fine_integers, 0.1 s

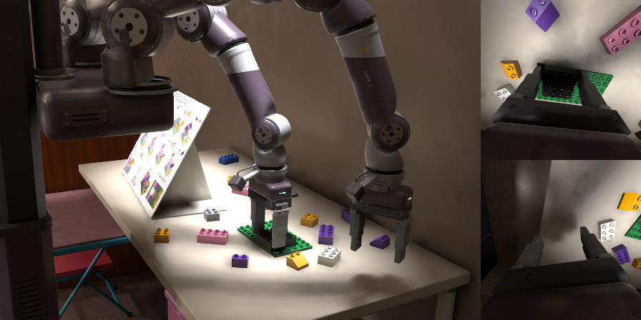R 417 -440 71, 1 0 -100, -43 90 0, 72. L 321 -218 31, 0 0 -100, 0 100 0, 72. Base. Camera -235 -1084 481, 47 84 -27, 87 -48 2
41746,-44009,7072,-6864,30599,-58,7245,32061,-21814,3150,-6,31389,3,7245,0,0,0

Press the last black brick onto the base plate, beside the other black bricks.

41787,-44051,7002,-6862,30605,-51,7245,32337,-21404,5369,-7,31399,-121,8345,-13,9,1
